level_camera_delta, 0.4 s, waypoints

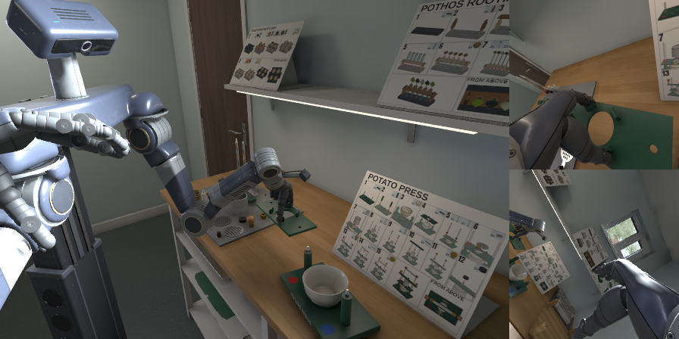R -194 136 310, 70 71 10, 49 -58 66, 96, tips 15 -12 123, 21 106 124, 4 106 125, -13 107 122, -28 104 102. L 70 514 927, 0 100 0, -34 0 -94, 93, tips 14 5 124, 24 -103 125, 7 -102 125, -10 -43 56, -22 -42 51. Base. Camera 675, -2 37 93, 100 6 0

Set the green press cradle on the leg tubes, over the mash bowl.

R500500499 L550489359500507500485t502466500i499518503m500517500r500500500l501500500 B500500500
